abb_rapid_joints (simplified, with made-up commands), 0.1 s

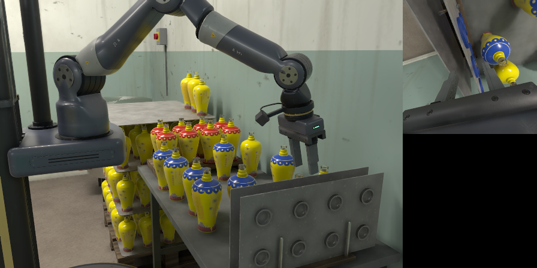R joints 45 62 55 11 55 -51, 530 -419 242, 22 0 -98, 0 100 0, 48. Torso joints 472. Base. Camera 25 -1059 504, 35 91 -23, 93 -36 -1
MoveAbsJ [44.9,61.8,54.7,11.0,55.2,-50.6], v10, fine, tool0;
g_MoveTo 48.4;
Set_torso [472.2];
Set_base [0.0,0.0,0.0];

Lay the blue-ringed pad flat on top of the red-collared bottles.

MoveAbsJ [44.9,62.7,54.8,11.1,54.1,-50.8], v40, fine, tool0;
g_MoveTo 31.4;
Set_base [0.0,0.1,0.0];
